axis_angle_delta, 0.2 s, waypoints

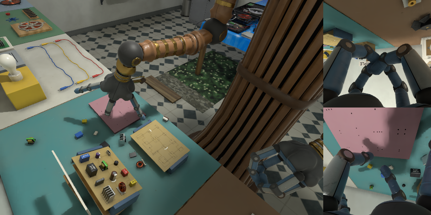R 612 -264 79, 27 -23 -93, 65 76 0, 29, tips 0 -24 179, 143 0 160, 0 25 179, -146 0 158. L 393 275 134, 72 -26 -64, -18 82 -54, 0, tips 0 -3 136, 9 5 154, -1 -6 154, -5 7 154. Base. Camera 765 309 652, -42 -57 -70, -84 54 6

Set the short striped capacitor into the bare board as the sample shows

right position: 0.3 0.3 -0.5; rotation: -0.69 -0.72 0.09 1.2; gripper: 2.9; thumb: 0.0 0.1 0.0; index: 0.4 0.0 -0.3; middle: 0.0 0.0 0.0; ring: 0.0 0.0 0.0
left position: 0.0 0.0 0.0; rotation: 0.91 -0.41 0.00 0.1; thumb: 0.0 1.1 2.5; index: 0.0 -0.7 -12.5; middle: 0.2 -0.4 -12.8; ring: -0.6 -0.9 -12.9
base: 0.0 0.0 0.0
